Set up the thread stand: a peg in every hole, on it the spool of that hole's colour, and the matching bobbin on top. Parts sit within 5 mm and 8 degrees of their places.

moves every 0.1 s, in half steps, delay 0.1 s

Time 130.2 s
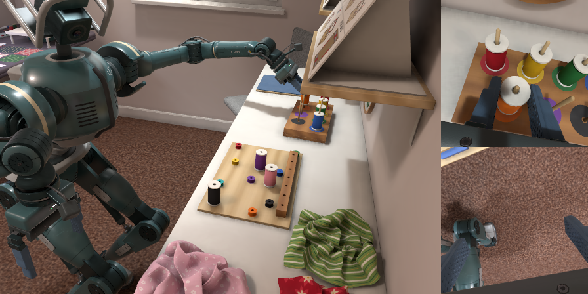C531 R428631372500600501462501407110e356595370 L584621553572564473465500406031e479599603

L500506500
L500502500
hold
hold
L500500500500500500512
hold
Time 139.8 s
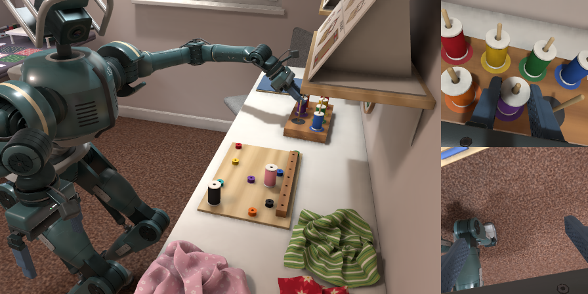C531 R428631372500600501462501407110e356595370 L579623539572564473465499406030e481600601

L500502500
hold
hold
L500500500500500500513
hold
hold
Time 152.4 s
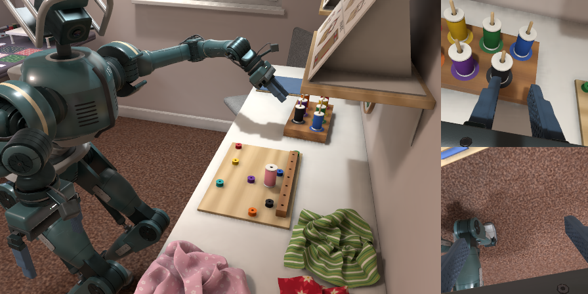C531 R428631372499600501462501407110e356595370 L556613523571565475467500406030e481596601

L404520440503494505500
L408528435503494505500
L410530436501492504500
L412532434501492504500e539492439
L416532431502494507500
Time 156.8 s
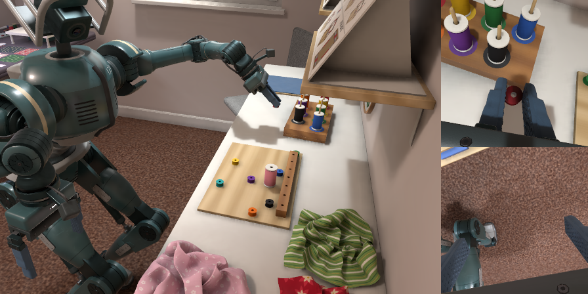C531 R428631372500600501462501407110e356595370 L555616523569571485478500402019e484596597

L576474576
L576474574
L576476574
L581480574e508490488
L584484571e513488481
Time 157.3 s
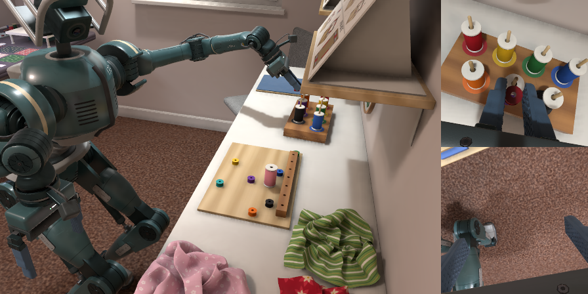C531 R428631372500600501462501407110e356595370 L575610543569571484478499402019e483595599

L584494562
L582502551
L567512533
L545512517
L521508505
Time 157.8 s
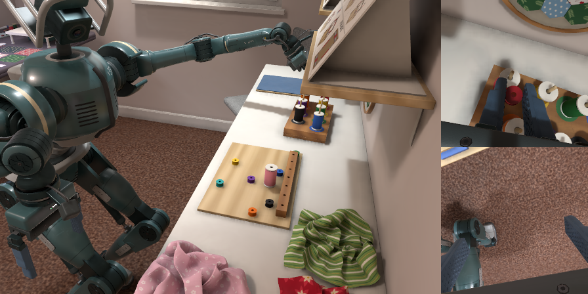C531 R428631372500600501462501407110e356595370 L595610556569571484478499402019e489593591

hold
hold
hold
L516500495500502500500
L530500491
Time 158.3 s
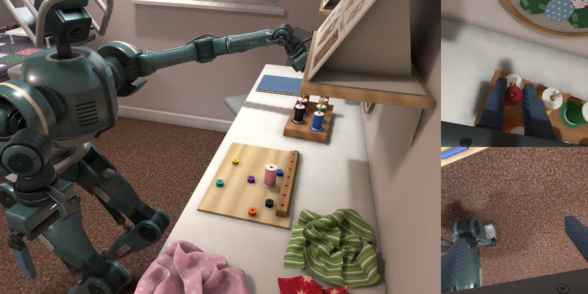C531 R428631372500600501462501407110e356595370 L597610556569571484478500402019e490593588

L531502489
L522504493
L511504498
L504508499
L500512500
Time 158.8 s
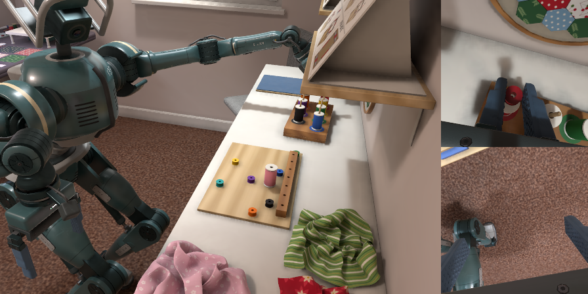C531 R428631372500600501462501407110e356595370 L603611555569571484477499403019e494592580

L500516500
L500522500
L500526500
L499522502
L499516502
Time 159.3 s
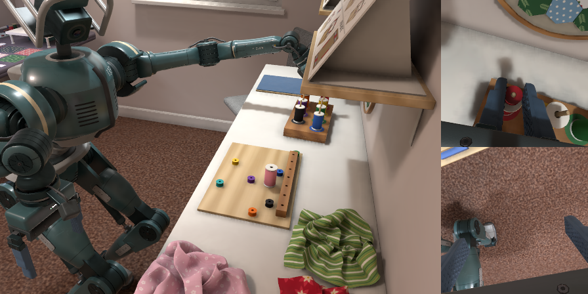C531 R428631372500600501462501407110e356595370 L603617555569571484477500403019e493594581

hold
hold
hold
L500500500500500500512
hold
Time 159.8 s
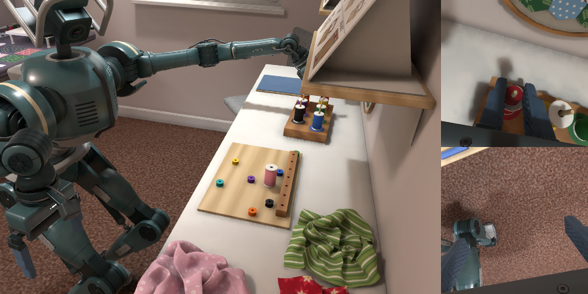C531 R428631372500600501462501407110e356595370 L603618555569571484477499403020e493595582

hold
hold
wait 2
L491488501
L479474499
L457462490
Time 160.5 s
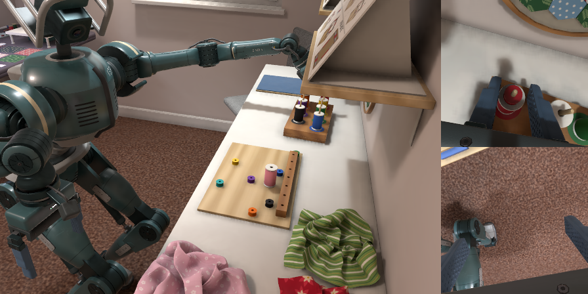C531 R428631372499600501462501407110e356595370 L602617555569571484477499403031e493595583

L436458476500504500500
L424468457500506500500
L417482440500508500500
L416496429499508502500
L417506426499510502500
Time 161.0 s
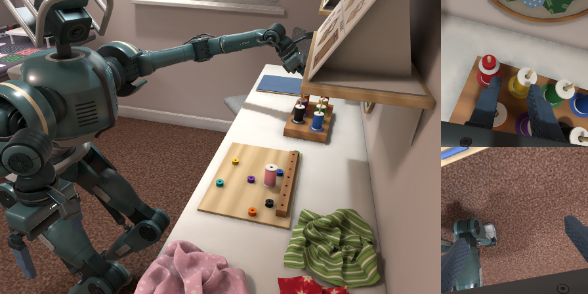C531 R428631372500600501462501407110e356595370 L586609547569570482474500403031e486594594

L423514423499510502500
L423518421499510502500e496498505
L425518422499508502500e500498500
L423518421500510500500e504500495
L426520420500510500500e508500490
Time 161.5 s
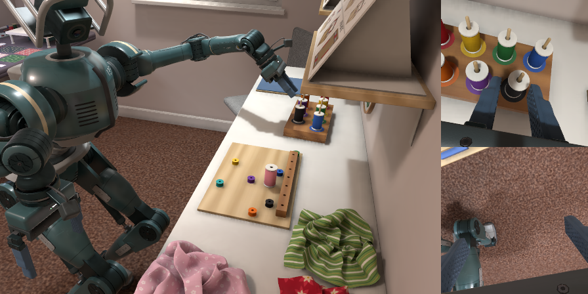C531 R428631372499600501462501407110e356595370 L565612527567571476467500406031e484594598

L426520420499510502500
L427520423499510502500
L424522424500510500500
L424520424500508500500
L424520424500508500500
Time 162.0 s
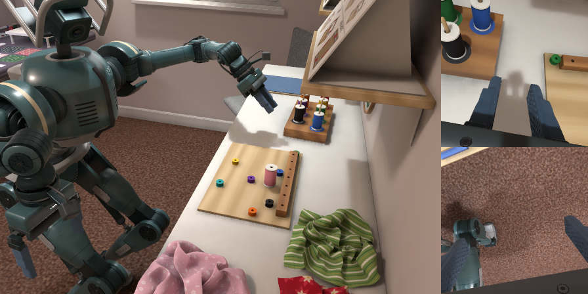C531 R428631372499600501462501407110e356595370 L545617507565571471459500409031e487595593

L425520422499510502500e526496454
L426522424499510502500
L427520423500510500500
L427524423500508500500
L433524424500508500500
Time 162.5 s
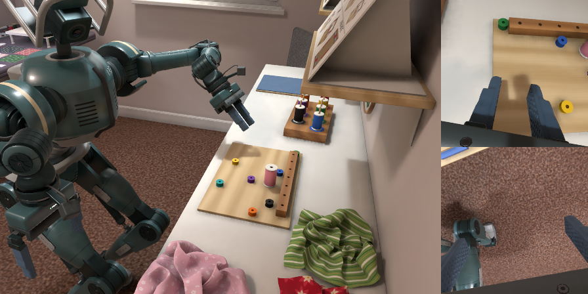C531 R428631372499600501462501407110e356595370 L525622486562571465451500413031e494595580

L440526427500508500500e521500425
L460524442499506502500e514502439
L483518463499504502500
L495510484
hold
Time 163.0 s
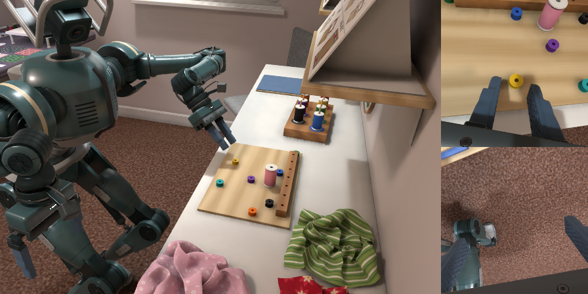C531 R428631372500600501462501407110e356595370 L512628470560571462447500415031e499597564

hold
hold
L510510495
L518524489
L522534484
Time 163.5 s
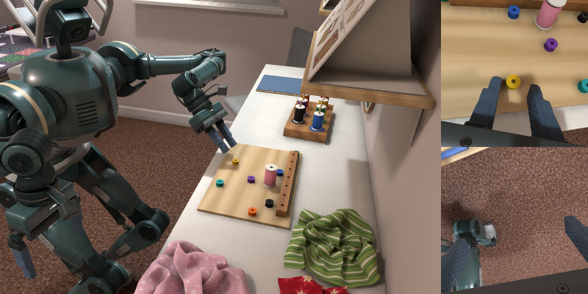C531 R428631372500600501462501407110e356595370 L513630469559571462446499416031e499597563

L522532484
L519526487
L513518494
L508512496
hold
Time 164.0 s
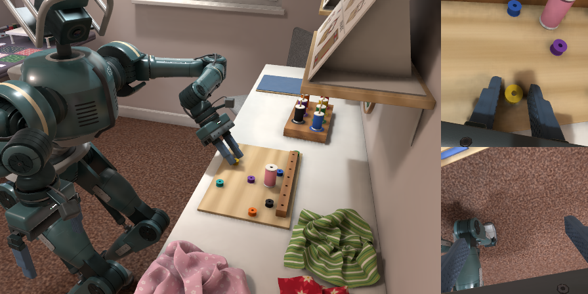C531 R428631372500600501462501407110e356595370 L518637466559571462446499416031e500601561

hold
L500500500500500500484
hold
hold
hold
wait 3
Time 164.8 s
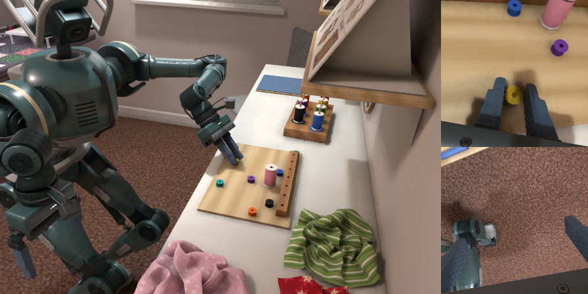C531 R428631372500600501462501407110e356595370 L518638465559571462446499416019e500602561

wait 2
L500500500501500498496
hold
L500500500500500500500
hold
L500498500
L502484501
L504464506
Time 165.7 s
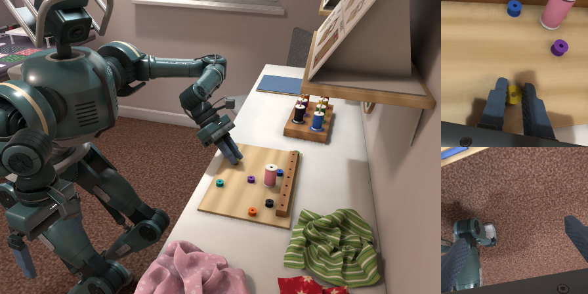C531 R428631372500600501462501407110e356595370 L518638465560571462446500416018e500602561

L521446524500498500500
L539436547500496500500
L556438565500494500500e485470563
L565446577500494500500e480476571
L566458579500494500500e476482570
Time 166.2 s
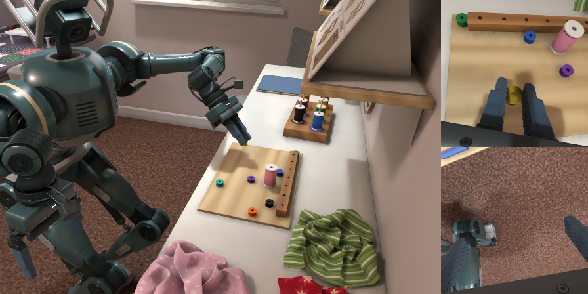C531 R428631372500600501462501407110e356595370 L526624474561571463448500414018e498596569

L569462583500494500500
L570466585500492500500
L572466586500492500500
L572474586501494498500
L572476586501494498500
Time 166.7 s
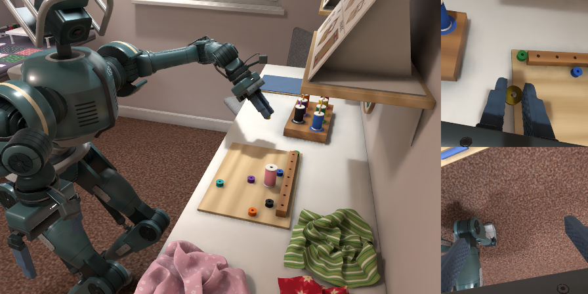C531 R428631372500600501462501407110e356595370 L544614496562571467454499411018e491593586

L572482586500492500500
L574484586500492500500
L576490587500494500500
L578492588500494500500e489494515
L577494585501492498500e496496507
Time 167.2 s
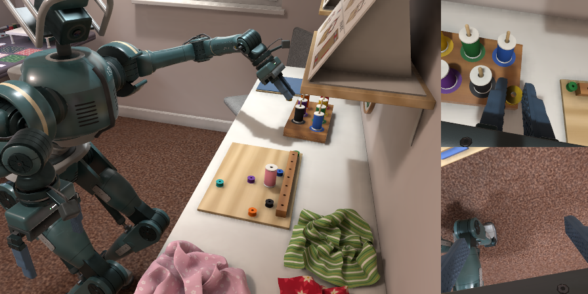C531 R428631372500600501462501407110e356595370 L564609519564571470459499409018e486594594

L581496584501492498500e501498498
L583504579500494500500
L581506567500494500500
L566506543501494498500
L545510517
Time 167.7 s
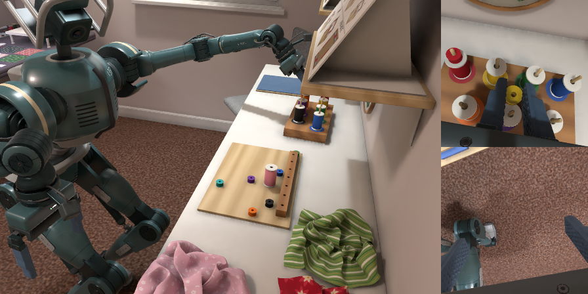C531 R428631372500600501462501407110e356595370 L585609540565571474464499407018e488593592

L523506501
hold
L500500500
hold
L503502499
L515500494
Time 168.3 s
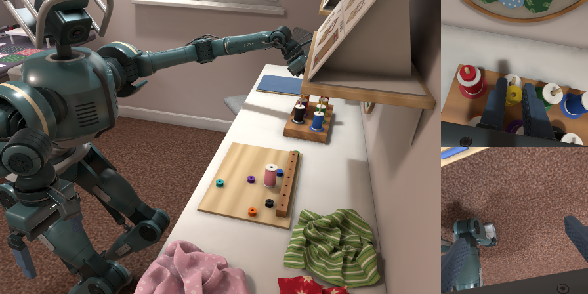C531 R428631372500600501462501407110e356595370 L591610542566570475465500406018e490594588

L527500488
L529502489
L522504491
L511506498
L504508499
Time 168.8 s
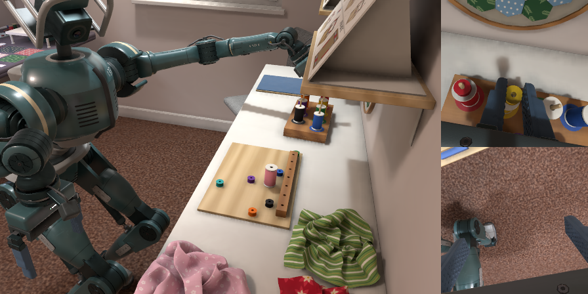C531 R428631372500600501462501407110e356595370 L597611540566571475465499406018e493593582

L500512500
L500516500
L500522500
L500526500
L500522500
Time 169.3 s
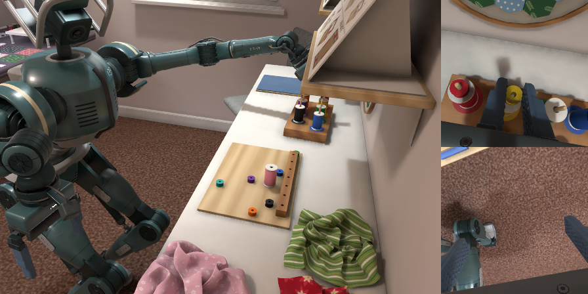C531 R428631372500600501462501407110e356595370 L597614540566571475465500406018e493595582

L500516500
hold
hold
hold
L500502500500500500513
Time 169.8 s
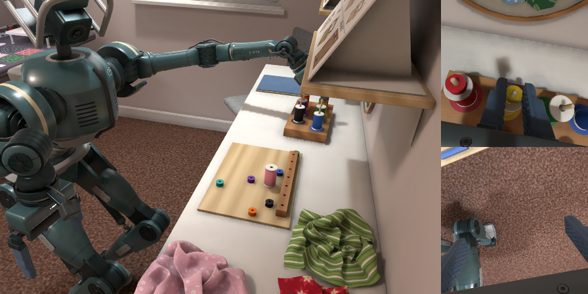C531 R428631372500600501462501407110e356595370 L597618540566570475465500406018e493596583

hold
hold
hold
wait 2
L490486503
L480472504
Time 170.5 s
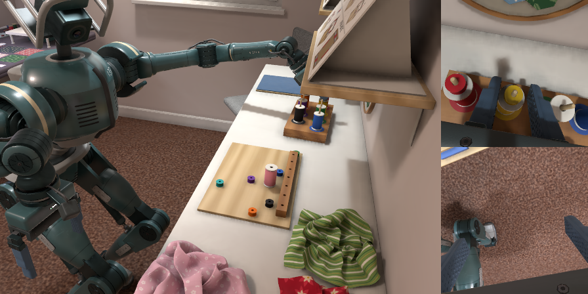C531 R428631372500600501462501407110e356595370 L597618540566570475465500406031e493596583

L458458499
L439454486
L423464466500498500500
L417480445499498502469
L418500430501496503500
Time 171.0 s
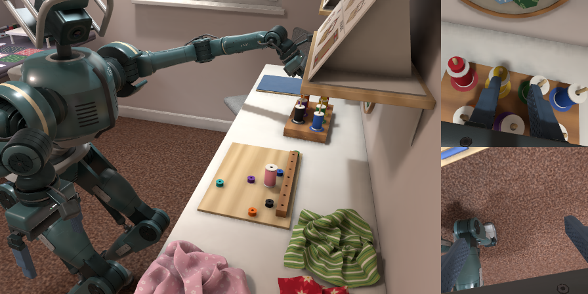C531 R428631372500600501462501407110e356595370 L585609537567570475466500406031e488594591

L423512423
L430522415500496500500
L438528414e513498479
L448534411499498502500e519496468
L453538408499496502500
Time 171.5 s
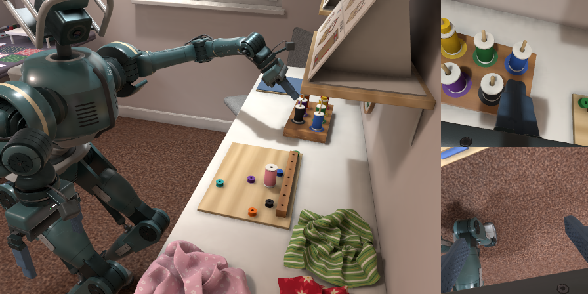C531 R428631372500600501462501407110e356595370 L565612517568570478469500405000e489594591

L457544407
L464548408500498500500
L473550411
L478550416
L486540436
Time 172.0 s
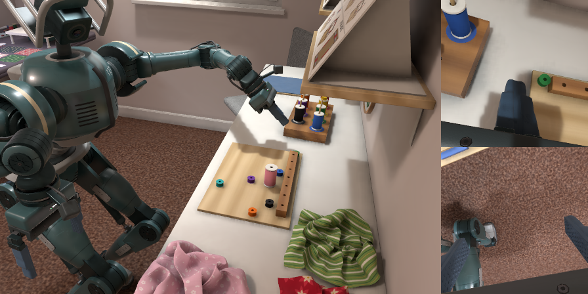C531 R428631372499600501462501407110e356595370 L555623493568571480471500404000e496596576

L493526459
L498514482
hold
L500500500500500500500
hold
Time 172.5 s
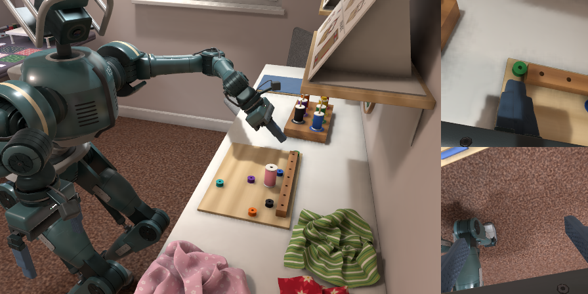C531 R428631372499600501462501407110e356595370 L553630483568571480472500404000e498599568

L503500499
L516502495
L535508489
L559514482
L575520477e509502455
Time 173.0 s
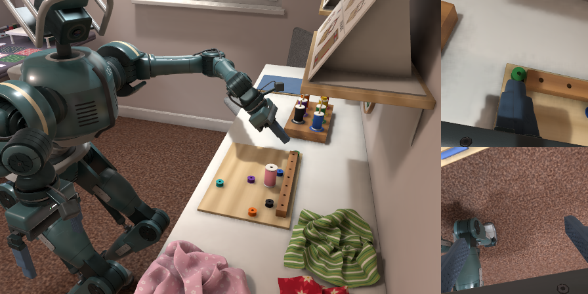C531 R428631372500600501462501407110e356595370 L556630482568571480472500404000e499599566

L564526479
L538528488
L509522499
L488512504
L474504508
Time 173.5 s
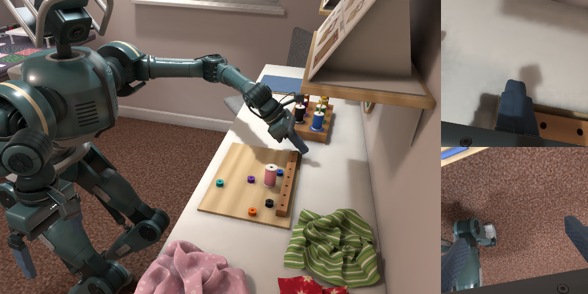C531 R428631372499600501462501407110e356595370 L569637478567571480472500404000e500601558

L468502508
L467500510
L467500510
L468500508
L472496507
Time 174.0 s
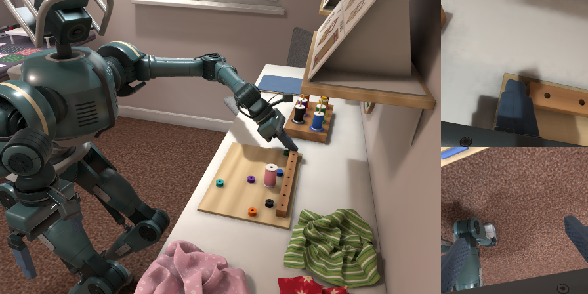C531 R428631372500600501462501407110e356595370 L561637480568571480472500404000e499601564

L482482504
L488468504500502500530
L470466507500506500500
L448472510500508500500
L447478512500508500500
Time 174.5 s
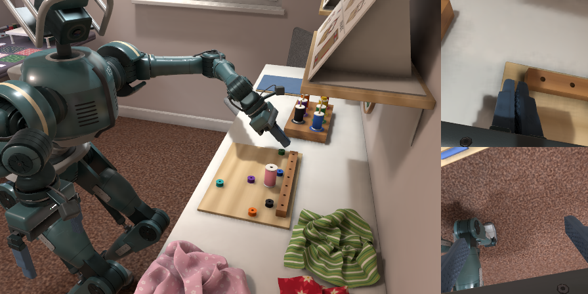C531 R428631372499600501462501407110e356595370 L554632482567571479470500405007e498600567

L459484509499508502500
L477494505
hold
hold
hold
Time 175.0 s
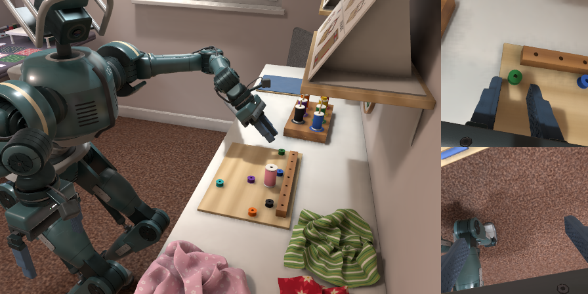C531 R428631372500600501462501407110e356595370 L545629484566571475465500406030e497598572

L508506494
L516514489e503500491
L523522489
L523524489
L522528491
